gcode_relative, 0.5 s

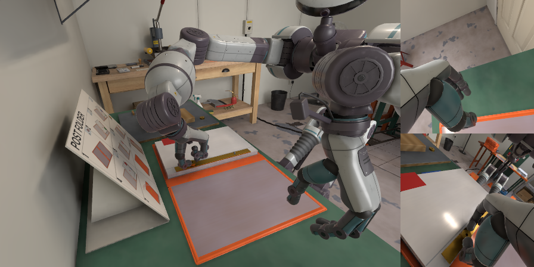R 748 -26 27, 1 -1 -100, -99 -15 -1, 7, tips 24 39 133, 27 76 135, 9 56 79. L 705 335 109, 10 -43 -90, 7 -90 44, 41, tips 22 -28 153, 30 -88 154, 6 -89 154. Base. Camera 1020 470 434, -46 -76 -46, -84 54 -5

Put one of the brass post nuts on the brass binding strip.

T1 G91 G1 X7.3 Y-2.2 Z-0.2 A0.3 B0.5 C-58.4 S0.0
